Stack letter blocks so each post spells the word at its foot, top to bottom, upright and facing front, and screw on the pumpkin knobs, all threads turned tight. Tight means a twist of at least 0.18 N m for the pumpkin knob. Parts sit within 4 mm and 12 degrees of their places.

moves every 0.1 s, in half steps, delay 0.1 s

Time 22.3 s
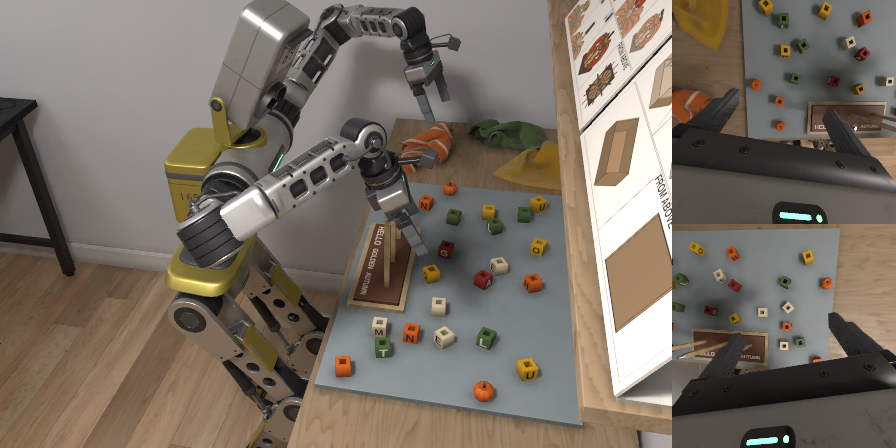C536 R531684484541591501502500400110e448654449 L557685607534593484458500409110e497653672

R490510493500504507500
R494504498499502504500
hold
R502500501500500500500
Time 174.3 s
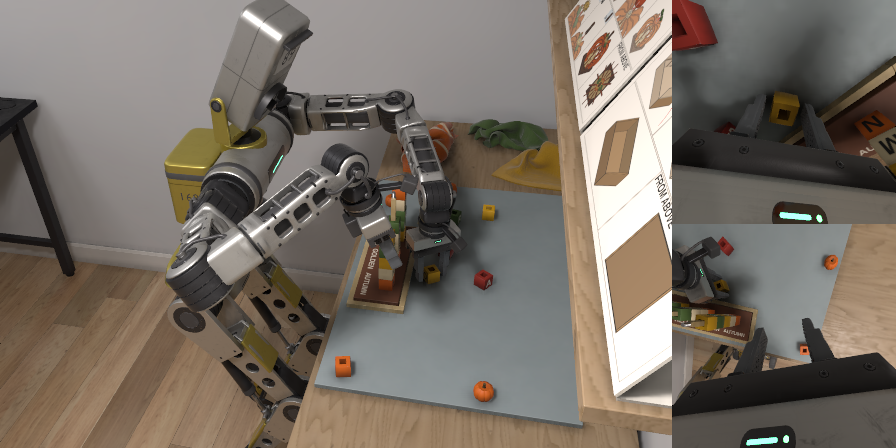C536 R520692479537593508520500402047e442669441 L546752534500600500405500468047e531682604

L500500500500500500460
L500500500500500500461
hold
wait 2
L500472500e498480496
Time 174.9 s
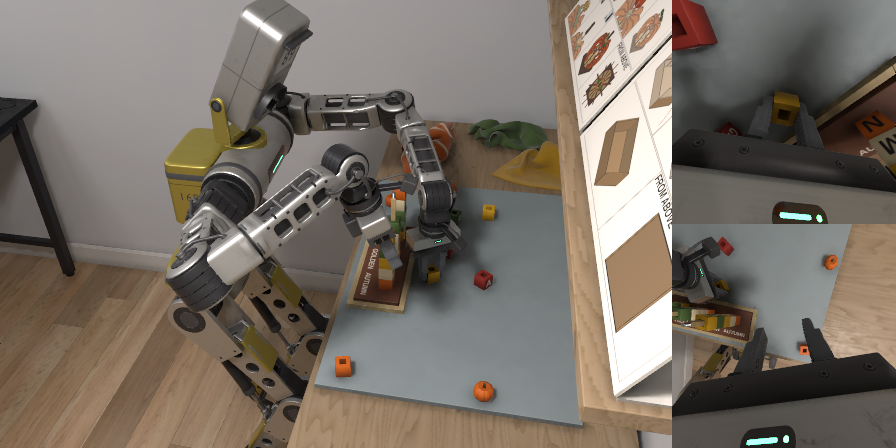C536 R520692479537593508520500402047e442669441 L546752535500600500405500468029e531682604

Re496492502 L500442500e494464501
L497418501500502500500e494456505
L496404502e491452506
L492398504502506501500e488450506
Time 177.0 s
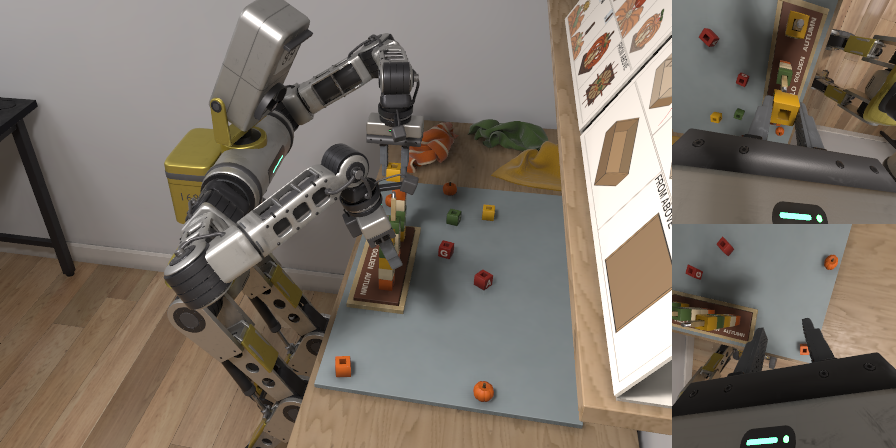C536 R520692479537593508520500402047e442668441 L525691546500600500403500523029e523653616

L500530500
L500536500
L500536500
L500536500
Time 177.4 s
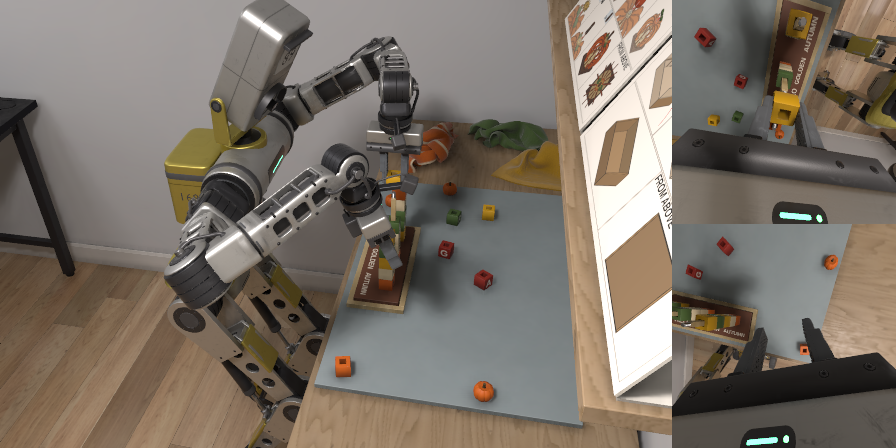C536 R520692479537593508520500402047e442668441 L525698546500600500403500523029e525656617

L500534500
L500536500
L500542500e505512506
L500550500
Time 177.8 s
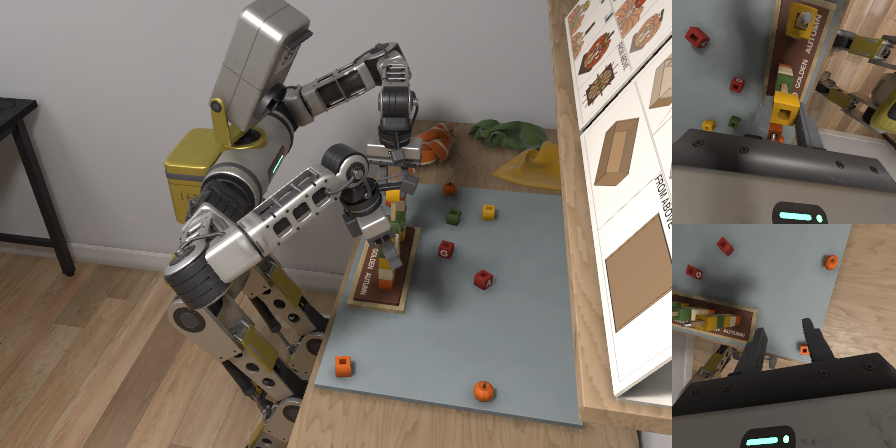C536 R520692479537593508520500402047e442668441 L525707546500600500403500523029e527659618

L500554500
L500546500
L500532500
L500516500
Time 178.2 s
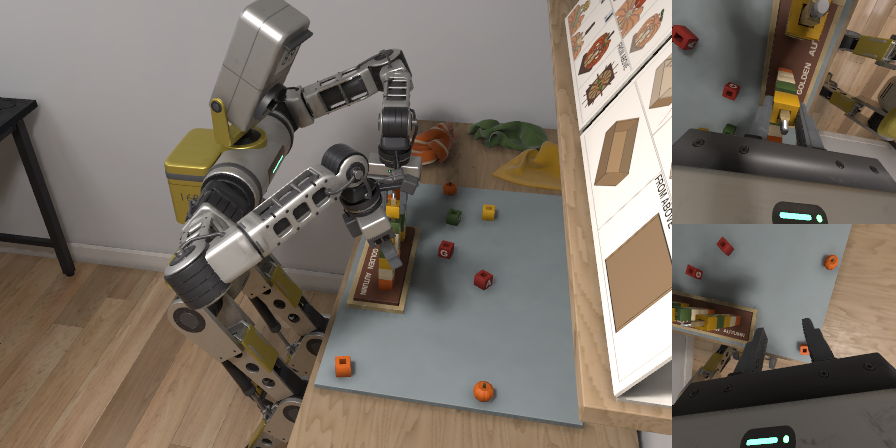C536 R520692479537593508520500402047e442668441 L525717546500600500403500523029e529664618

hold
L500500500
hold
L500500500498500499518
hold
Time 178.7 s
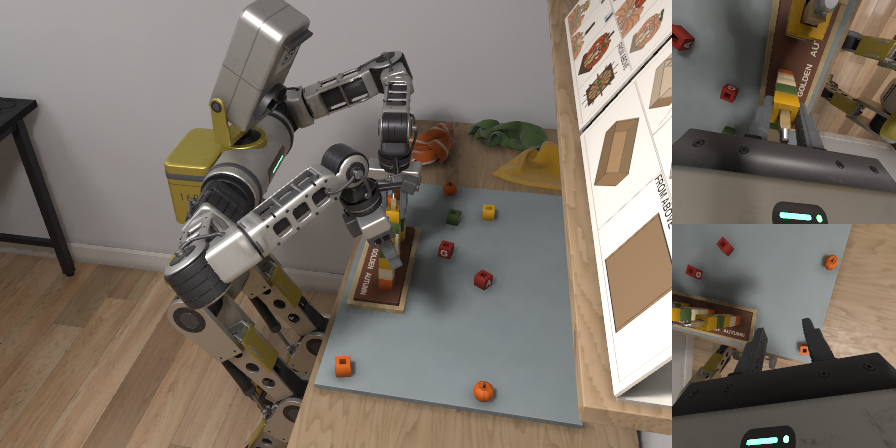C536 R520692479537593508520500402047e442668441 L525718546500600500403500523045e529664619

hold
hold
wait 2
L500474500
L500446500
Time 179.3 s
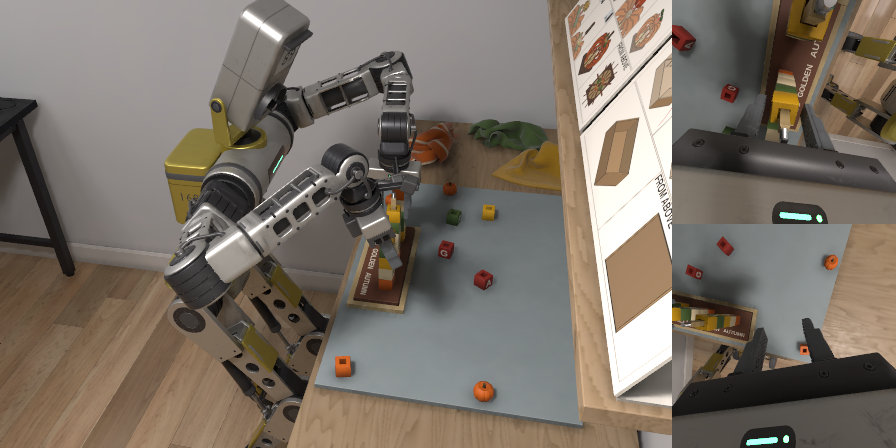C536 R520692479537593508520500402047e442668441 L525713546500600499403500522047e528663619

L503424499500498500500e485464497
L509416497499494502500e482460495
L528436491494484501500
L547466484490474500500
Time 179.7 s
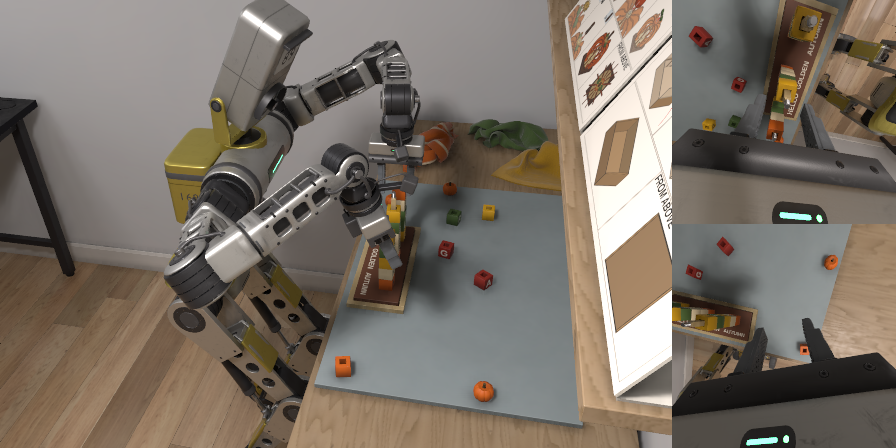C536 R520692479537593508520500402047e442668441 L528699545500600497401500517047e525656618

L557490481490468500500
L558506479488468499500
L556524478488468499500
L556540478487468498500
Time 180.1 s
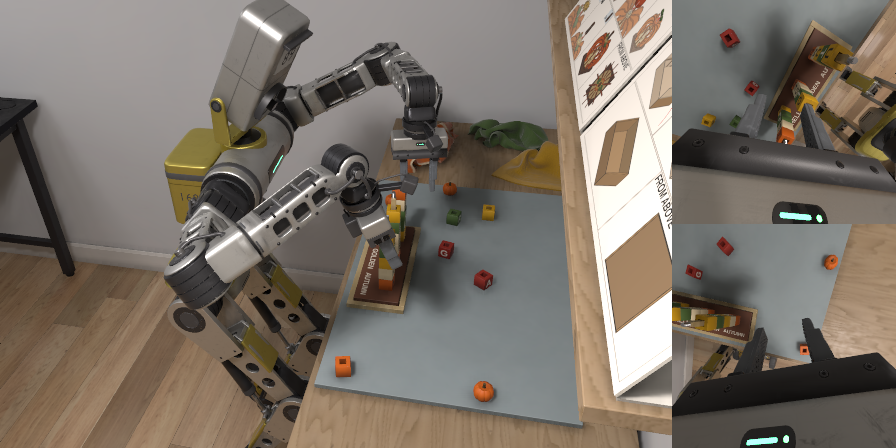C536 R520692479537593508520500402047e442668441 L542701540502599488401500489047e526659616

L558558479488468496500e510524500
L557568481489468495500
L555570480489468495500
L555570480489468495500
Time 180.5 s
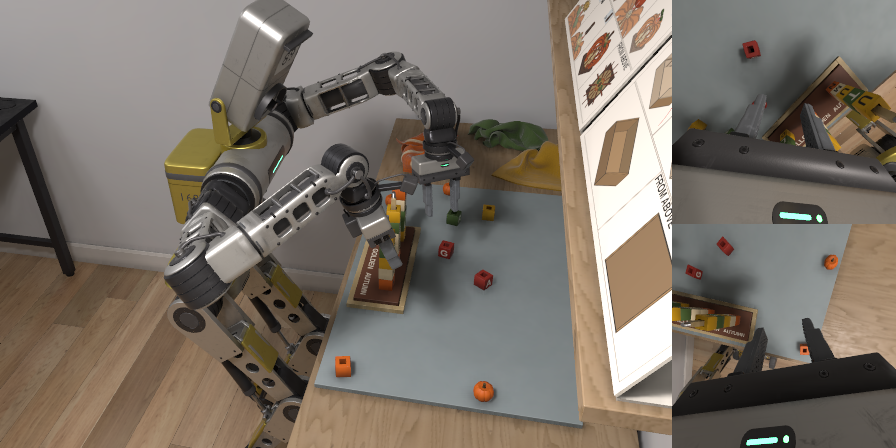C536 R520692479537593508520500402047e442668441 L554714536508598481405501467047e529666616

L557572481489470495500
L557570481487470494500
L557570481487468494500e507532486
L554568482489470495500
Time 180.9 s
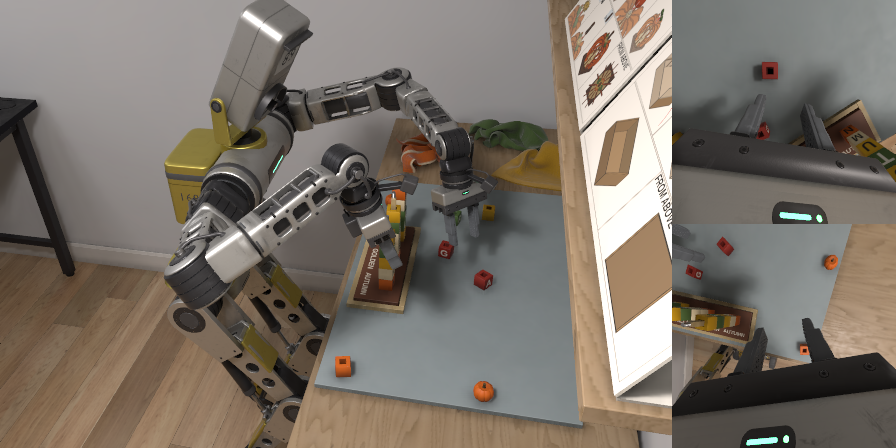C536 R520691479537593508520500402047e442668441 L568732532518595475418501443047e531674613

L546554486492476494500
L533540491495482497500
L516520494497490498500
hold
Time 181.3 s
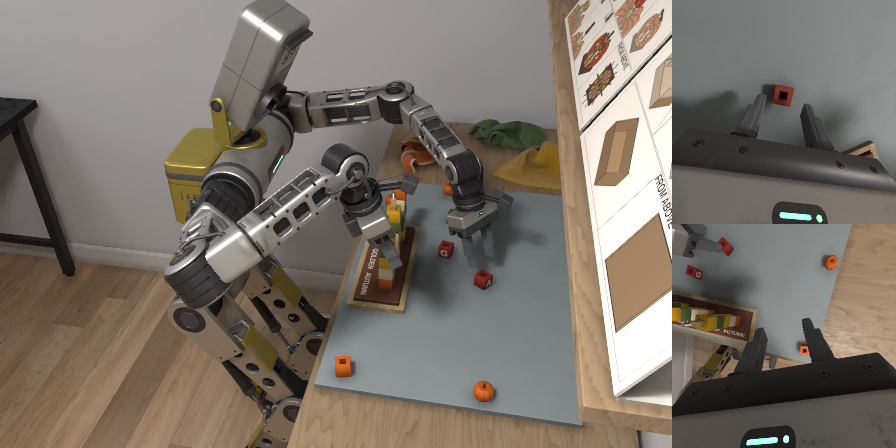C536 R520692479537593508520500402047e442668441 L574739530522594475425500434047e532680609

hold
hold
L502520497
L506542492500498500500
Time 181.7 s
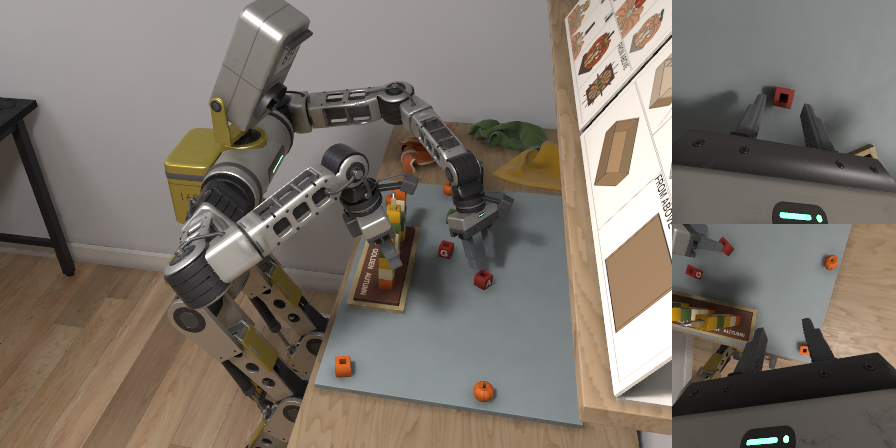C536 R520691479537593508520500402047e442668441 L574742529523594474425500434047e532681609

L507546493
L505538493
L502534497
L504530498
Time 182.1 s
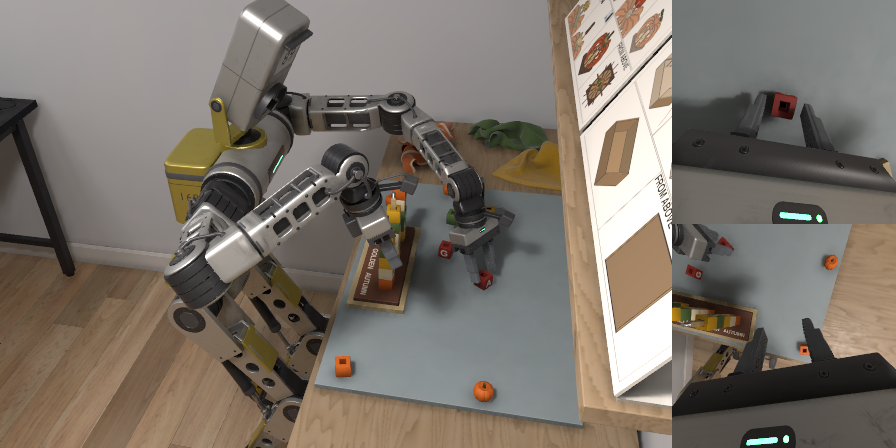C536 R520692479537593508520500402047e442668441 L575750528523594475425500433047e532686606

L501516498e499500494
Le501498496
L500498500
hold
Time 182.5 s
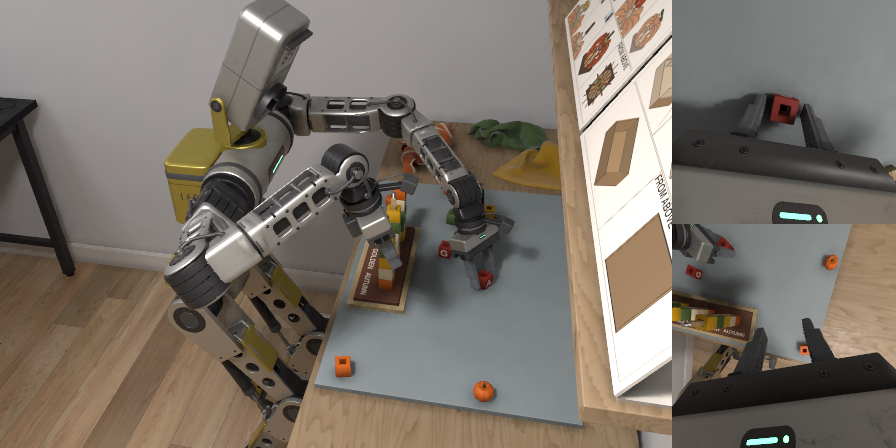C536 R520692479537593508520500402047e442668441 L575752528523594475425500434047e532687606

hold
L500500500500500500460
L500500500500500500460
L500500500500500500460
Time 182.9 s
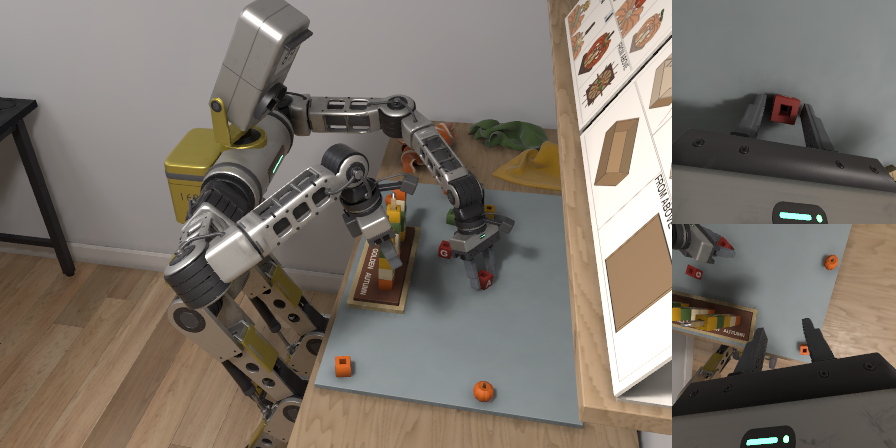C536 R520692479537593508520500402047e442668441 L575752528523594475425500434029e532687606

L500500500500500500490
L500500500500500500490
L500500500500500500490
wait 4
L498476499
L494450498500498500500
L484426499500494500500e497452505
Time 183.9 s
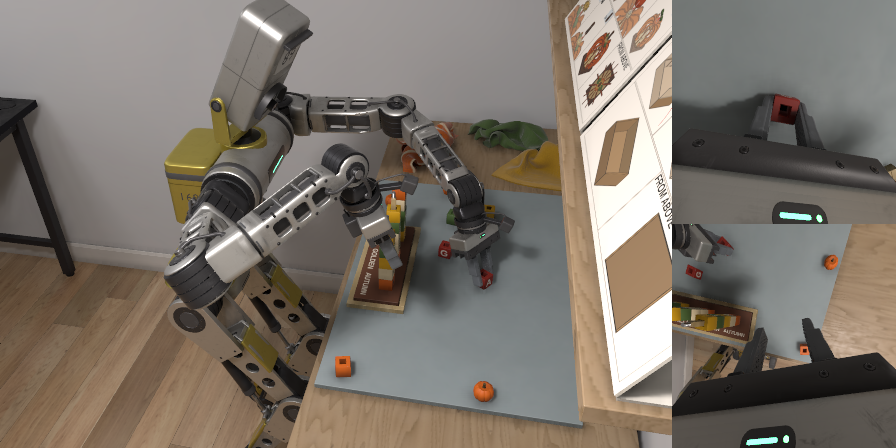C536 R520692479537593508520500402047e442668441 L575748528523594474425500433029e532684606

L474414499499490502500
L467410499501490503500
L465412498502490501500
L461414497500486500500e486446503
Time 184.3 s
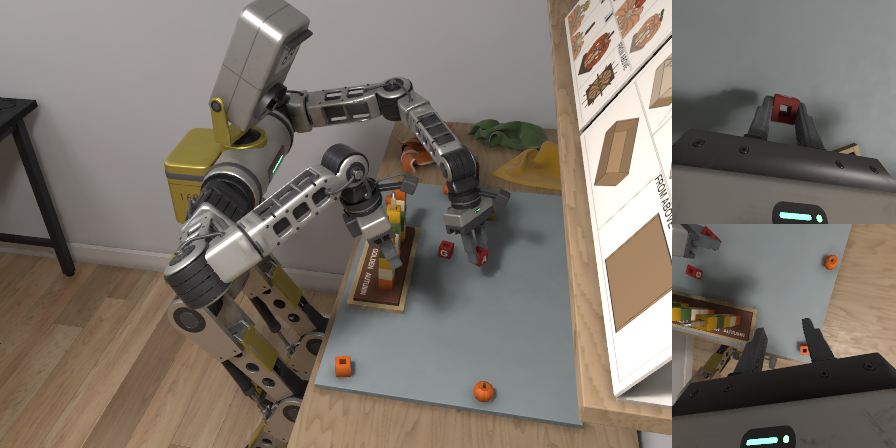C536 R520692479537593508520500402047e442668441 L568727527525594476431500428029e530672608

L453416497500484500500e482442502
L442428496500482500500e480444498
L431438494500478500500
L424444494500476500500
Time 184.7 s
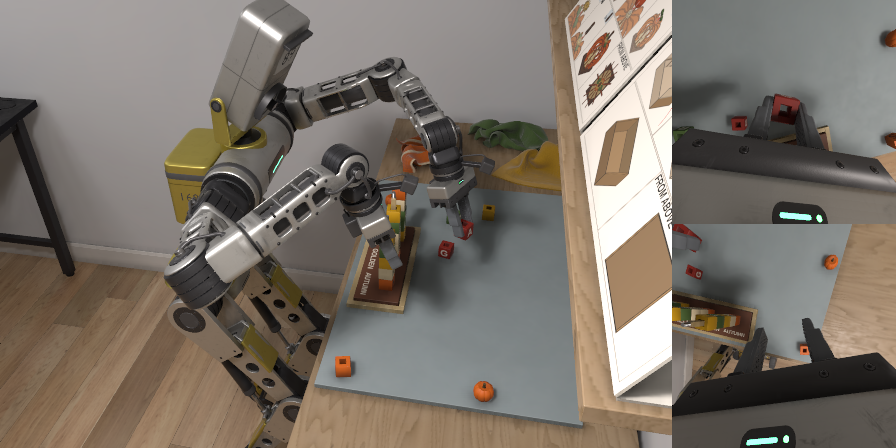C536 R520692479537593508520501402047e442668441 L555711526528594480442500418029e526660608

L421448494502474501500
L420450496502474501500
L419450495500474500500e465452483
L417460493499472502500e463454479
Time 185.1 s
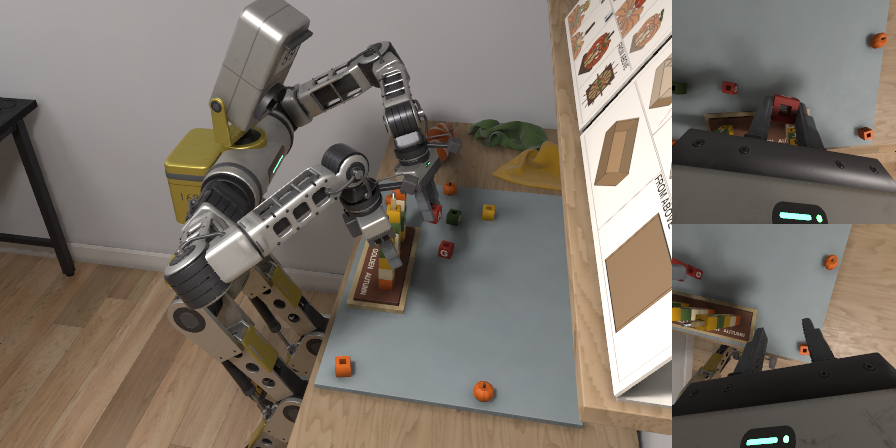C536 R520692479537593508520501402047e442668441 L540701526531594486457500409029e519650605

L417472493499472502500e466462476
L430486495500478500500e472472478
L448496498500484500500
L474500499500490500500
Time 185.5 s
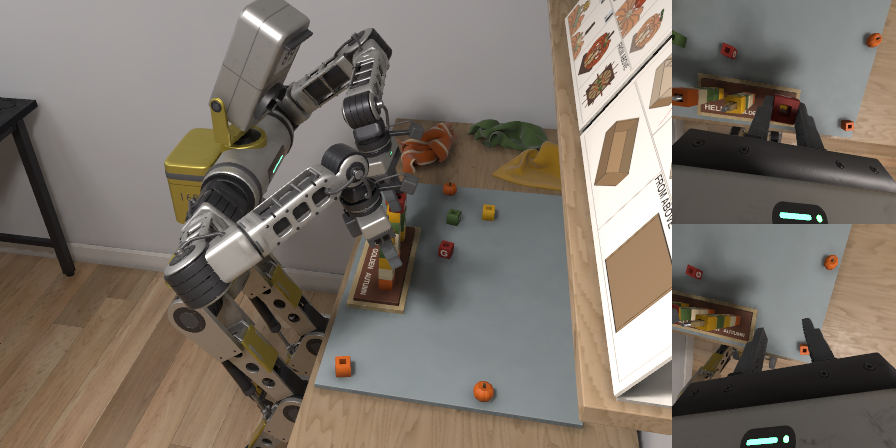C536 R520691479537593508520500402047e442668441 L522695524534594492476500403029e513643601

L493502500
hold
hold
L498508499
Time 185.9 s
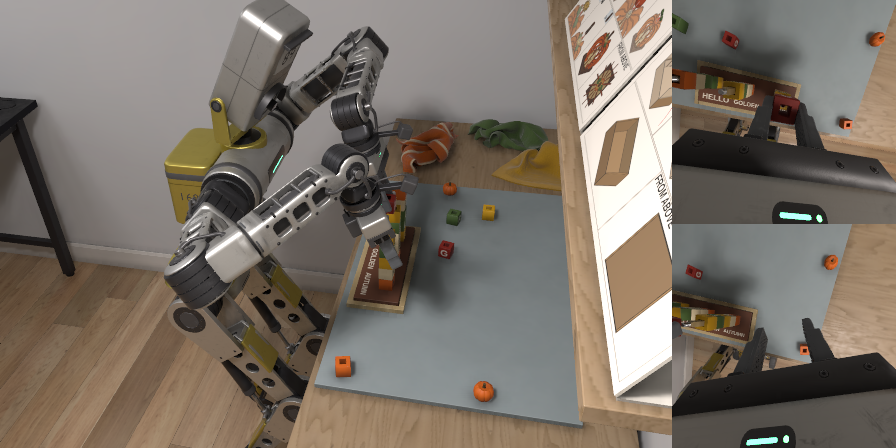C536 R520692479537593508520500402047e442668441 L521695524534594492478500402029e512643600

L497518498
L498524499
L500526500
L500528500
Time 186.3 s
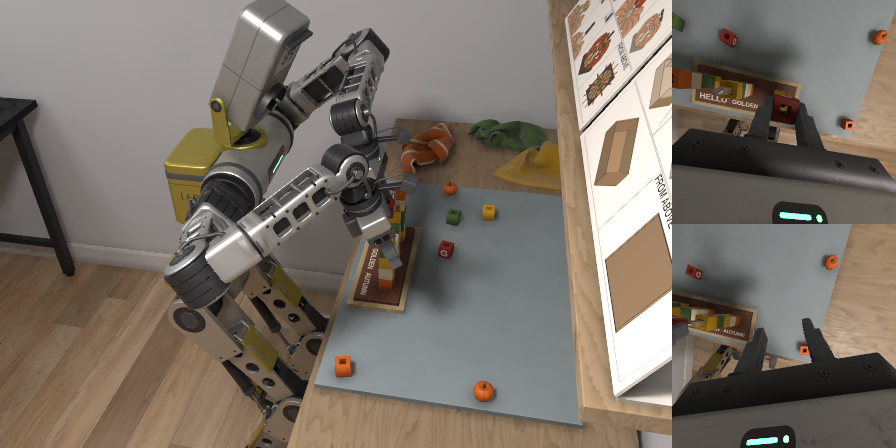C536 R520692479537593508520500402047e442668441 L521699524534594492478500402029e514644600

L500528500
L500526500
L500526500
L500524500
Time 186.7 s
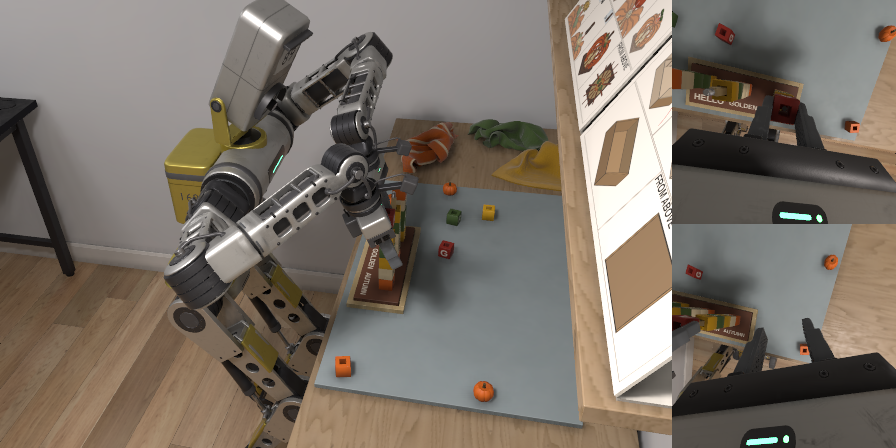C536 R520692479537593508520500402047e442668441 L521706524534594492478500402029e515646599

L500522500
L500514500
hold
hold
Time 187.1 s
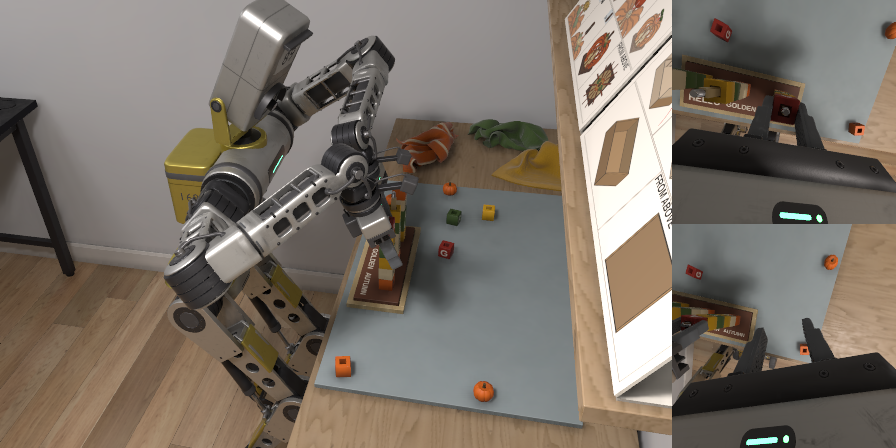C536 R520692479537593508520500402047e442668441 L521709524534594492478500403029e516648599

L500500500500500500518
hold
hold
hold
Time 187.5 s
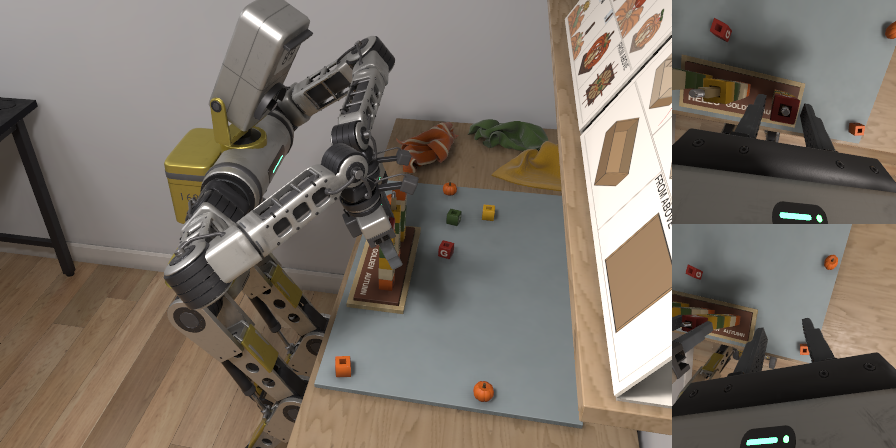C536 R520692479537593508520500402047e442668441 L521710524534594492478500403047e516648599

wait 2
L500474500e491486503
L502448501501498503500e485480507
L510440510499488504500
L522448520501478506500
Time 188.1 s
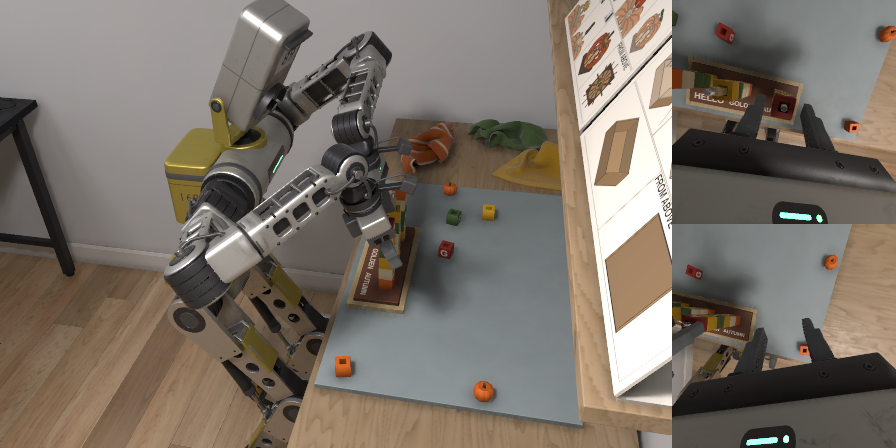C536 R520692479537593508520501402047e442668441 L522699526532595494484499401047e514645600

L531470526500472507500
L532492527499468509500
L533502530499468509500
L531500529500468507500
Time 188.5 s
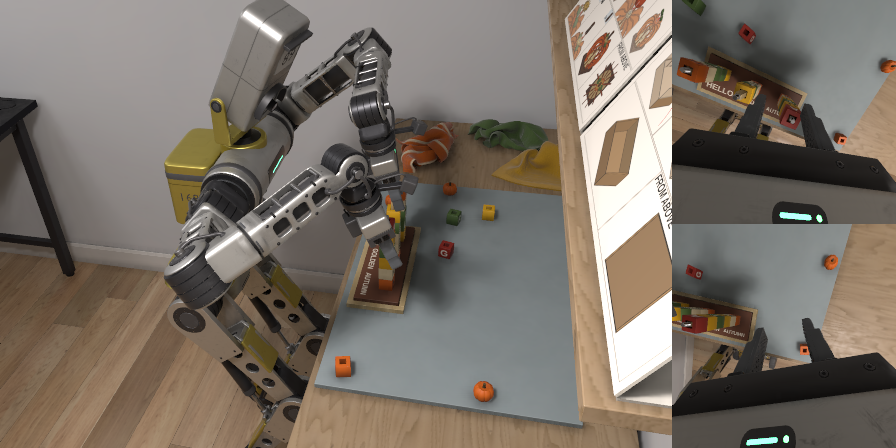C536 R520692479537593508520500402047e442668441 L529697532526596501508498400047e515645603

L531500529502466508500
L532502527500466510500
L534508528499468509500e508504513
L533516530497468508500
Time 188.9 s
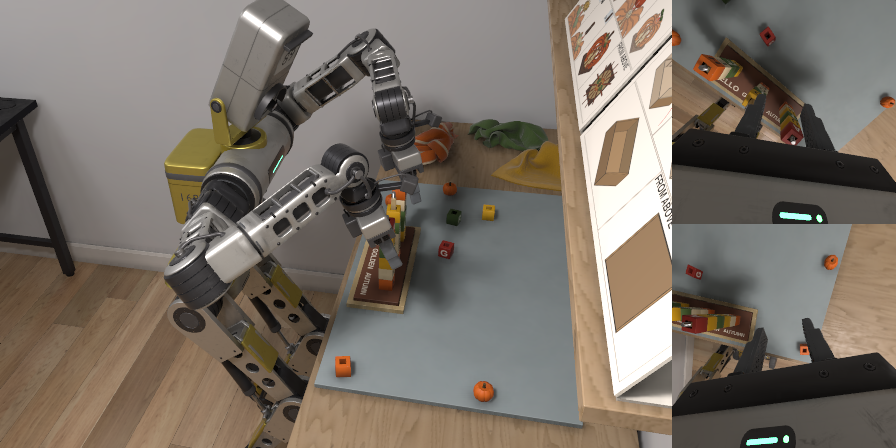C536 R520691479537593508520500402047e442668441 L537698538519598506533500406047e517646606

L531532529497466508500
L532550527497466508500
L532562527497468508500
L531566529495468507500
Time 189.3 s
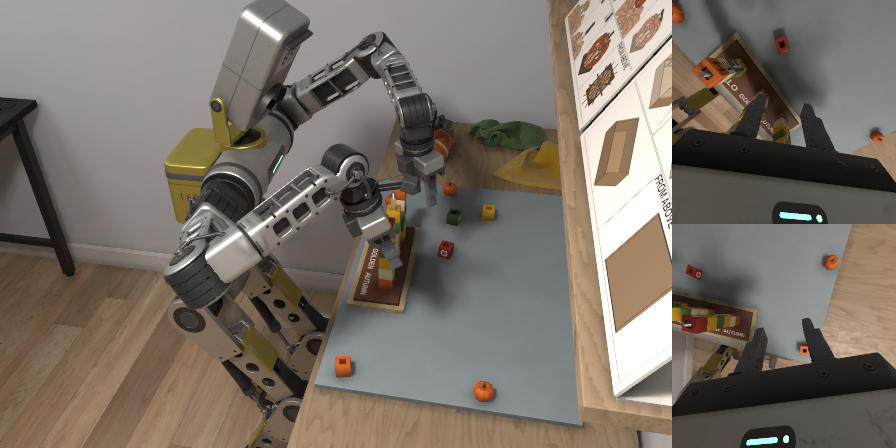C536 R520692479537593508520500402047e442668441 L543708544512599508553500415047e521651610

L531568529495468507500e518528523
L532568527495468507500e517528521
L531568526494468505500e518532523
L532568527492466504500e519534525
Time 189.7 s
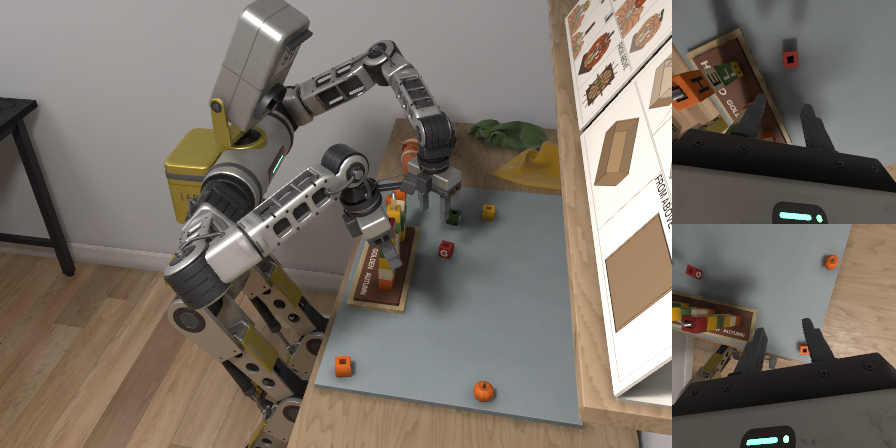C536 R520692479537593508520501402047e442668441 L551725551504600505575500434047e526658615

L532568527492468504500e517534524
L531566526494470505500e515534520
L526554523495474504500
L519538515496480502500
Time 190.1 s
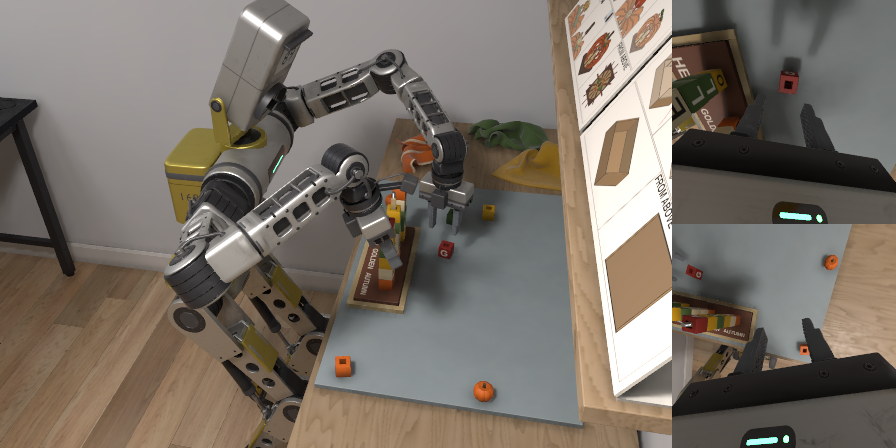C536 R520692479537593508520500402047e442668441 L557738556500600501588500452047e529665620

L510518507
hold
L500498500500500500500
hold
L500500500
hold
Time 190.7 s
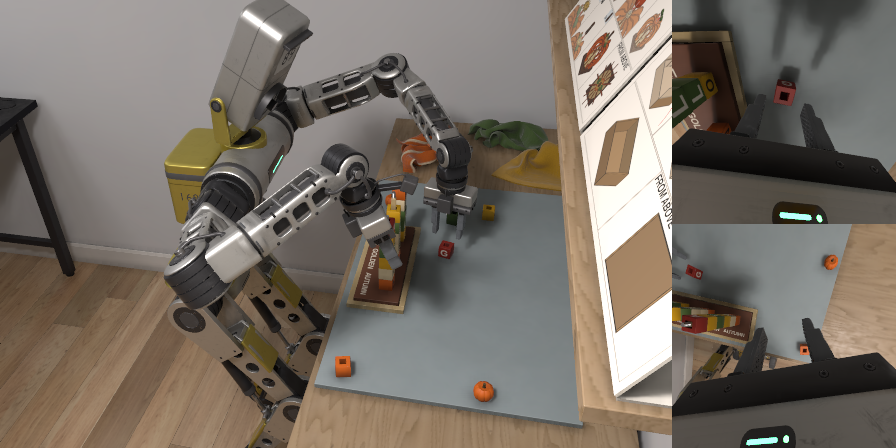C536 R520692479537593508520500402047e442668441 L558739557500600500589500454047e530667621

L498512499
L499532497
L501544498
L501542498
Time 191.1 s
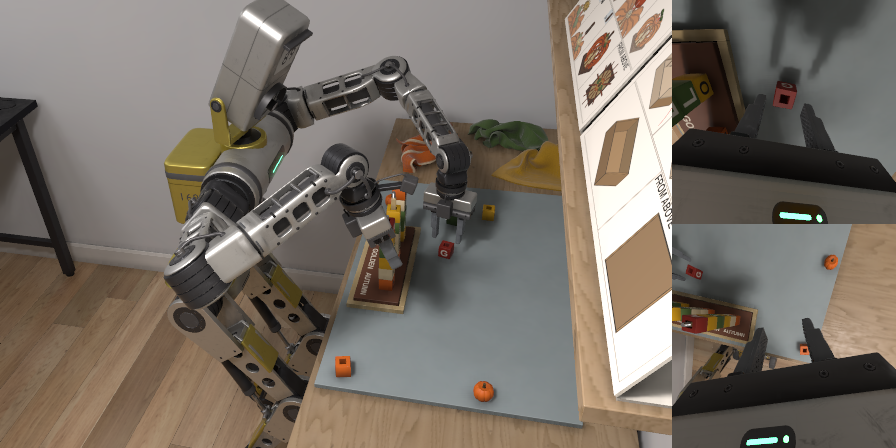C536 R520692479537593508520500402047e442668441 L558745556500600500589501454047e531670620

L500536500
L500532500
L500524500
hold
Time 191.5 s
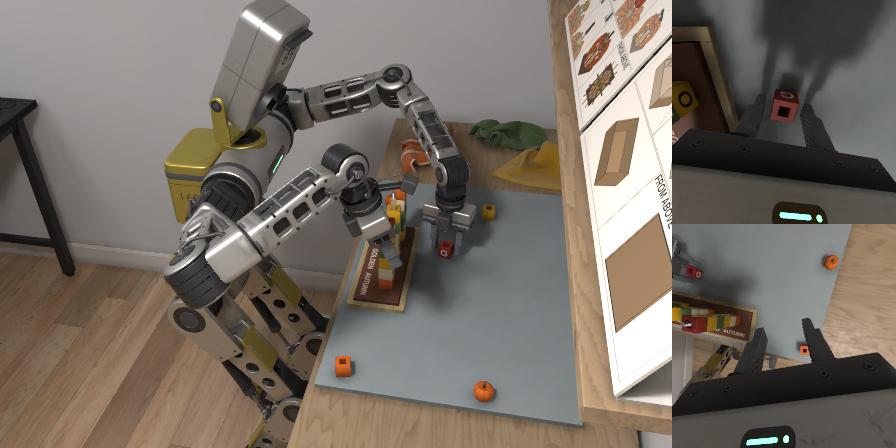C536 R520692479537593508520500402047e442668441 L558753556500600500589501454047e532674619

hold
L500500500498500499460
L500500500500500500460
L500498500500500500465
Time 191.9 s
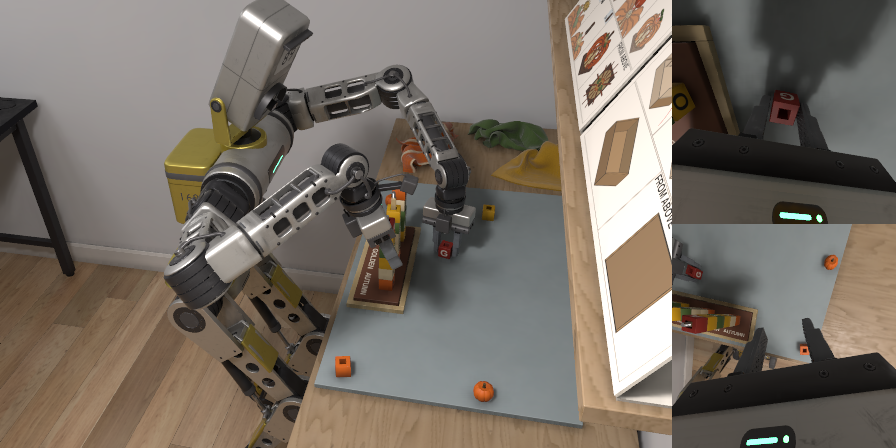C536 R520692479537593508520500402047e442668441 L558752556500600500589500454029e532674619

hold
L500500500
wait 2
L497474501500504500500e494478501
L493446500500508500500
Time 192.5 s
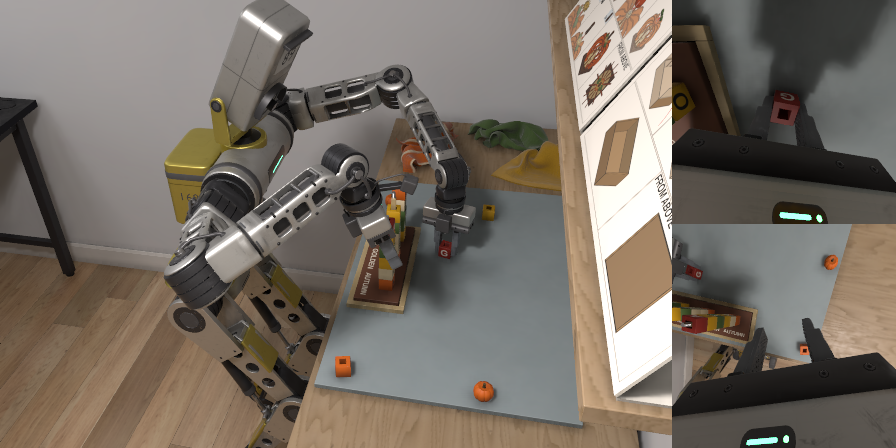C536 R520692479537593508520500402047e442668441 L558752556500600500589500454029e531672619

L482428495500518500500
L474424492500530500500
L472426491500534500500
L471430489502534501500
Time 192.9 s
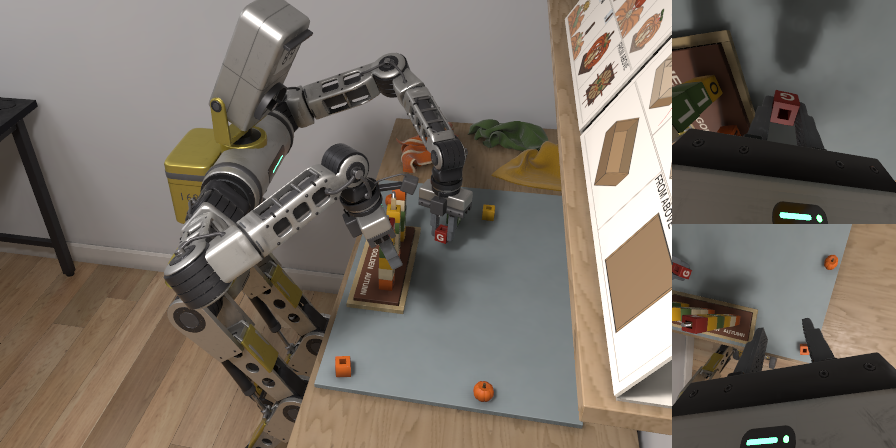C536 R520692479537593508520500402047e442668441 L553734555500600500577499437029e529664622

L468432490502536501500
L468430490499536502500e486468500
L470430491499534502500e484466499
L470430491500534500500
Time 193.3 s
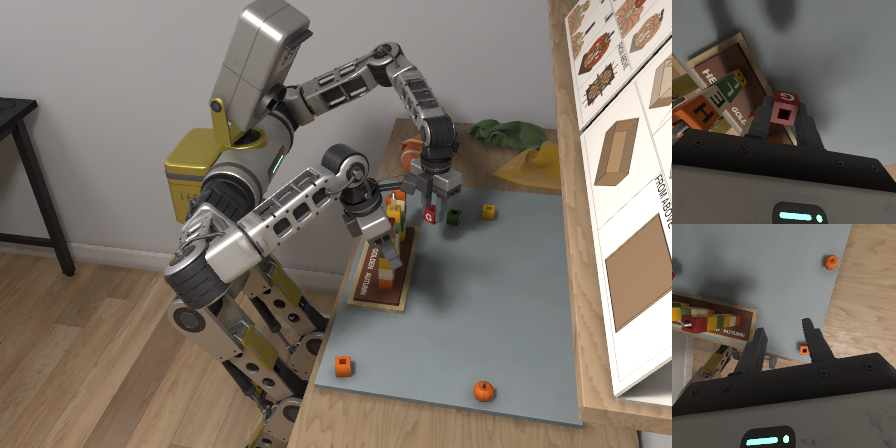C536 R520692479537593508520501402047e442668441 L547720553500600500560500420029e526657622

L471432489500536500500
L471432489500536500500
L471432489500534500500
L470436491502534501500
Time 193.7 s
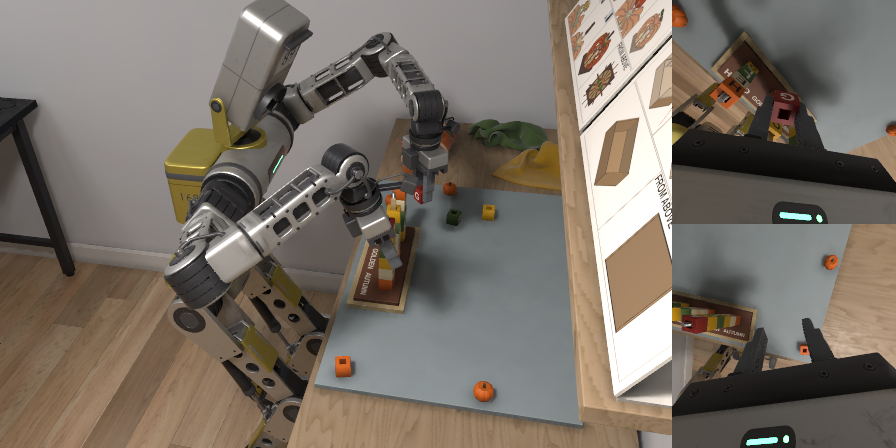C536 R520692479537593508520500402047e442668441 L539703550500600500533500406029e523652621

L471448492502534501500
L470460491500534500500e489482492
L470472491500534500500e490486493
L470484491500534500500e496494495
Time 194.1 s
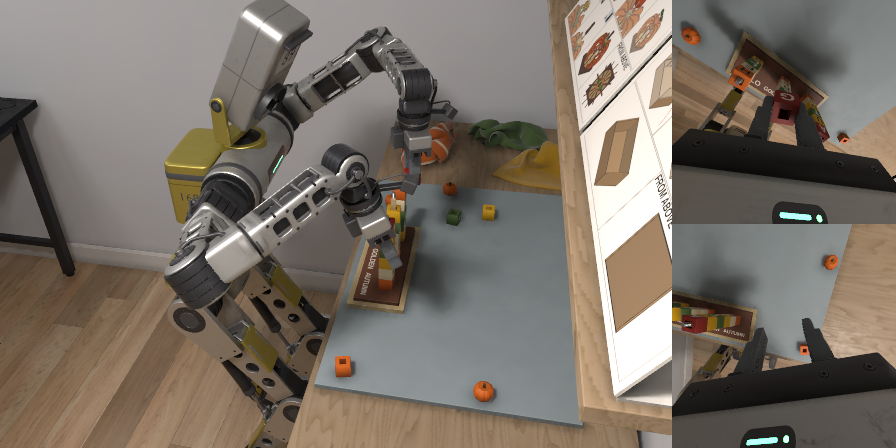C536 R520692479537593508520500402047e442668441 L533694549500600500510500401029e521649619

L471488489499534502500e499498494
L472490491499534502500e497498493
L476492493500528500500
L482492495500520500500
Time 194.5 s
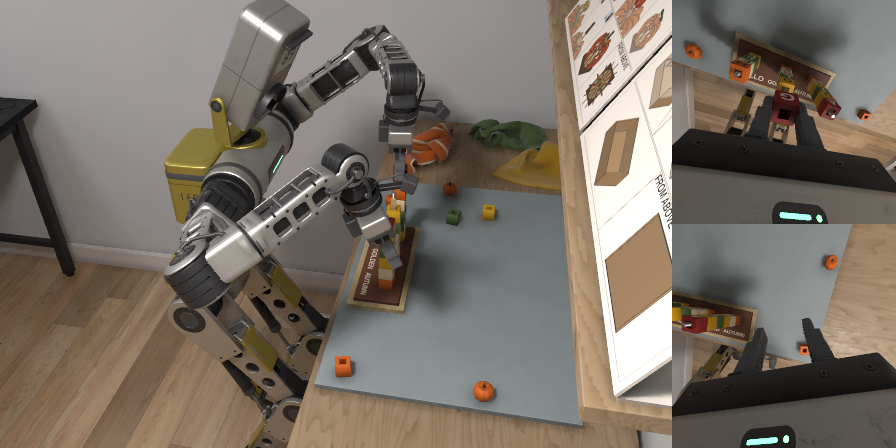C536 R520692479537593508520501402047e442668441 L526691547499600500482500402029e520648618

L491496496500510500500
L498500499
hold
hold
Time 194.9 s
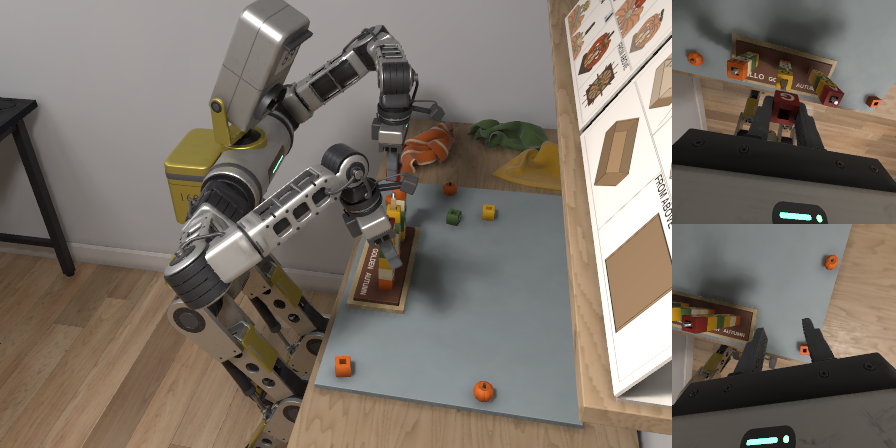C536 R520692479537593508520500402047e442668441 L525691546499600500478500403029e520648617

L502516501500500500500
L500534500
L500540500
L500538500
